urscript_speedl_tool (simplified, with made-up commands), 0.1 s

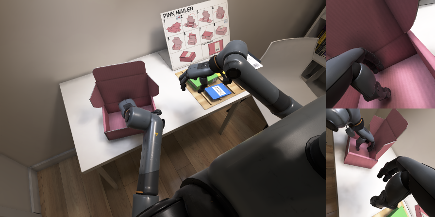R 118 565 511, -6 100 2, -96 -7 28, 49, tips 17 14 124, 26 79 125, 6 80 125, -13 40 67. L -148 687 466, -12 98 17, 47 21 -86, 49, tips 17 -14 123, 27 -80 125, 6 -79 124, -13 -40 66. Base. Camera 1501, 0 81 59, 100 0 0

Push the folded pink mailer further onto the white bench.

right: speedl(in_tool([0.000, 0.000, 0.000, 0.00, 0.00, 0.00]), a=5)
right: rq_move(124)
right: set_thumb([0.000, 0.000, 0.000])
right: set_index([0.000, 0.000, 0.000])
right: set_middle([0.000, 0.000, 0.000])
right: set_ring([0.000, 0.000, 0.000])
left: speedl(in_tool([0.000, 0.000, 0.000, 0.00, 0.00, 0.00]), a=5)
left: rq_move(125)
left: set_thumb([0.000, 0.000, 0.000])
left: set_index([0.000, 0.000, 0.000])
left: set_middle([0.000, 0.000, 0.000])
left: set_ring([0.000, 0.000, 0.000])
set_base([0.031, 0.000, 0.00])
